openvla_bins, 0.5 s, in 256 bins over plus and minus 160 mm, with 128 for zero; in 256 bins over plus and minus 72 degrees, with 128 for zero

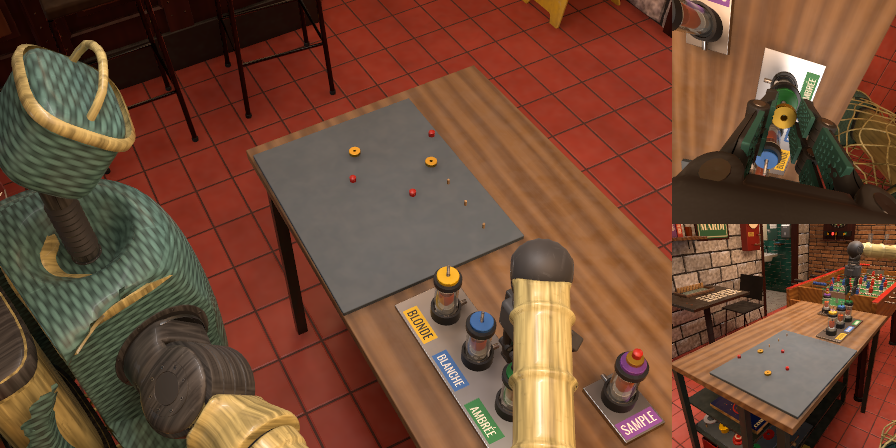R 303 212 1223, 8 65 76, -91 36 -21, 24. Base. Camera 2124, -7 -65 -76

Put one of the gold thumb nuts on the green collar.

127 128 129 128 128 128 36 128 128 128
